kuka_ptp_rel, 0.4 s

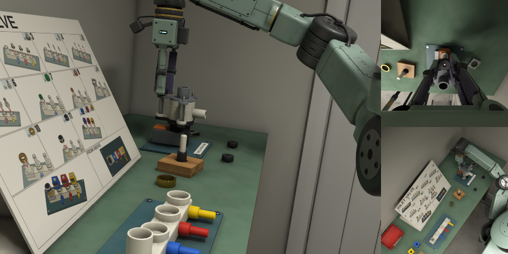R joints 78 111 -77 75 -72 107 -1, 672 -335 139, 0 0 -100, 6 -100 0, 24. Torso joints 562. Base. Camera 410 593 261, 19 -96 -21, -97 -22 10

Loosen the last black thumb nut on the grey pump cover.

PTP_REL {A1 -0.73, A2 -2.58, A3 3.24, A4 0.02, A5 -3.29, A6 2.61, A7 -43.59}
GRIP(14.1)
